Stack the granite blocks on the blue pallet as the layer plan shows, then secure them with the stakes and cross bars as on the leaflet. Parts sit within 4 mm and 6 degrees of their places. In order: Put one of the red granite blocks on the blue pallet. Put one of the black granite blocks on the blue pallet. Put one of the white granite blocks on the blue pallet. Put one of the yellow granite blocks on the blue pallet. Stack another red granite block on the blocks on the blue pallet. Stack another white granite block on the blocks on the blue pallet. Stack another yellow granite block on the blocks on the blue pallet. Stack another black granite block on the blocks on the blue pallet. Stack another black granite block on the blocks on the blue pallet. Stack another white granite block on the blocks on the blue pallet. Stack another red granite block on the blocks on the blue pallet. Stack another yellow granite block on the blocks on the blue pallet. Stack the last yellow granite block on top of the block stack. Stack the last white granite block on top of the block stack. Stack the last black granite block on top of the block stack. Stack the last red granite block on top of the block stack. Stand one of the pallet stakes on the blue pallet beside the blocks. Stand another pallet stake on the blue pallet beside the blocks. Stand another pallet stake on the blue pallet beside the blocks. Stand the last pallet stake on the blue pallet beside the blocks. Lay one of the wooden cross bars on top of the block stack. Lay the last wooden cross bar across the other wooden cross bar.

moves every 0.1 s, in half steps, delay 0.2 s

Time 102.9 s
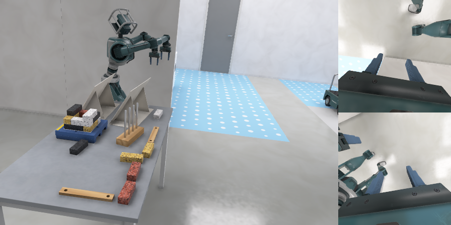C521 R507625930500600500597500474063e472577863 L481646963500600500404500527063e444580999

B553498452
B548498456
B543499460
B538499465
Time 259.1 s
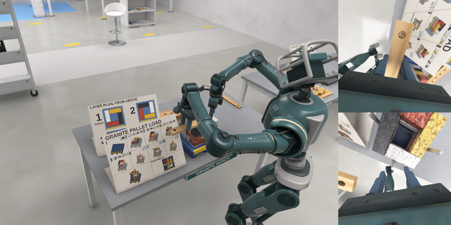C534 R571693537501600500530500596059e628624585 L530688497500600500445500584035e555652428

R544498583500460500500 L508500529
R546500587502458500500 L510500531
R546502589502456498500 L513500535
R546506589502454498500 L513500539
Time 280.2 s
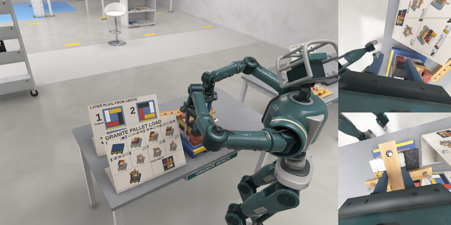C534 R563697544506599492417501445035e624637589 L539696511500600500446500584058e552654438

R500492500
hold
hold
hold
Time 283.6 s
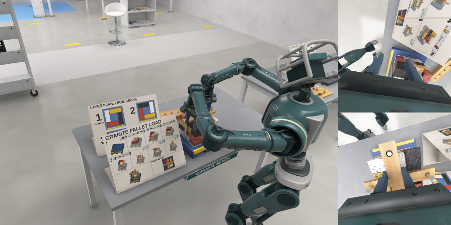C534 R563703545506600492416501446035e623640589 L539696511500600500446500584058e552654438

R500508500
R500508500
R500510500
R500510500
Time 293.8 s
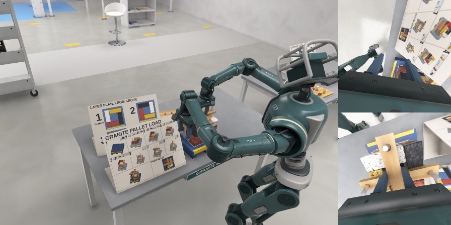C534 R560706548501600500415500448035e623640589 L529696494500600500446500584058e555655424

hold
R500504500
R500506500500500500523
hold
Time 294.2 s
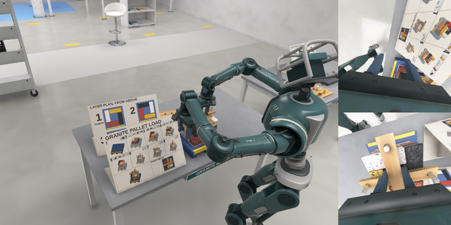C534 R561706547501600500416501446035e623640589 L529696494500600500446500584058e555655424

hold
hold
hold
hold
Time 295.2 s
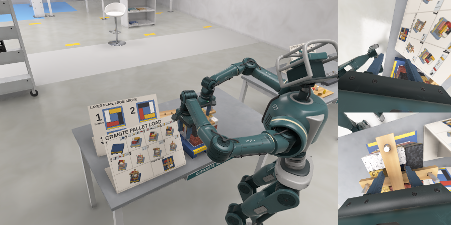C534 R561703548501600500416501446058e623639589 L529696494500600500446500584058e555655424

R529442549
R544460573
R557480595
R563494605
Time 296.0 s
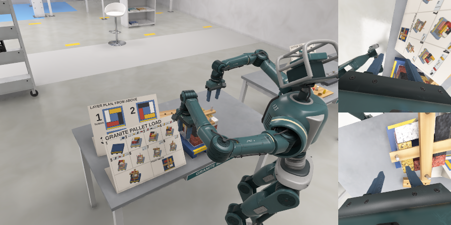C534 R579692580500600500416500446058e648633611 L529696494500600500446500584058e555655424

R565504608e587518543
R563504605500500500500e582520535
R555502593e570520527
R547502576e555516519
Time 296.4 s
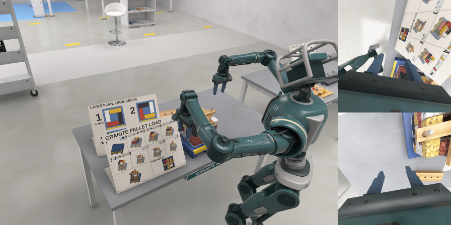C534 R592692602500600500416500445058e666637620 L529696494500600500446500584058e555656424

R531502552
R518502532
R508500515
R503500506
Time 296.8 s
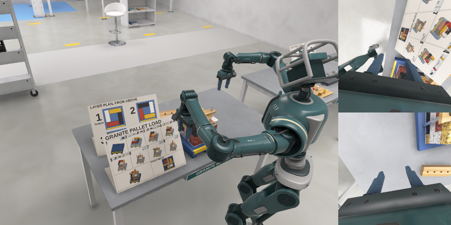C534 R600692614500600500416500445058e675640623 L529696494500600500446500584058e555655424

hold
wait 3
R498500498
hold
hold
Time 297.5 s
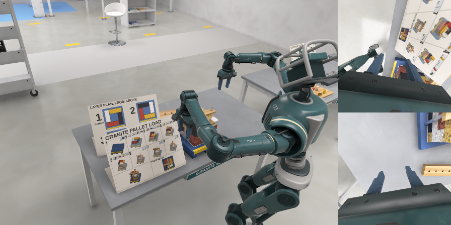C534 R600692615500600500416500446058e675640623 L529696494500600500446500584058e555655424

hold
hold
hold
hold
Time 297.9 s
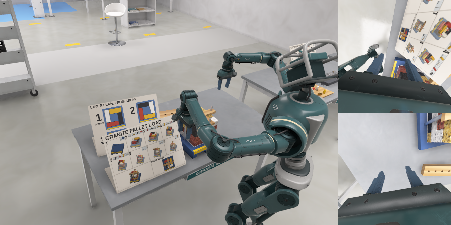C534 R600692614500600500416500446058e675640623 L529696494500600500446500584058e555655424

hold
hold
hold
hold
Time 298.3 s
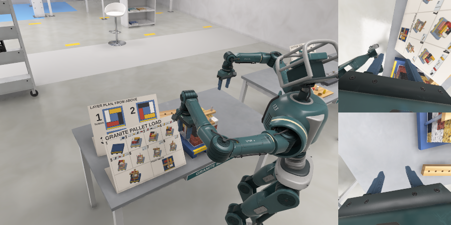C534 R600692614500600500416500446058e675640623 L529696494500600500446500584058e555655424

done
